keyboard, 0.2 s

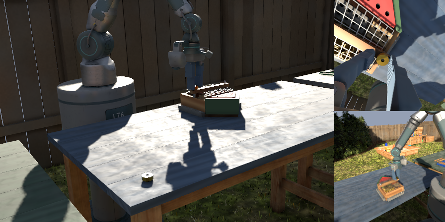R 84 317 1444, -3 100 -5, -63 -6 -77, 37. Base. Camera 1191, -1 28 96, 100 5 0

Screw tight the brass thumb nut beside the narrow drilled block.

> d1 w1 q2 x36
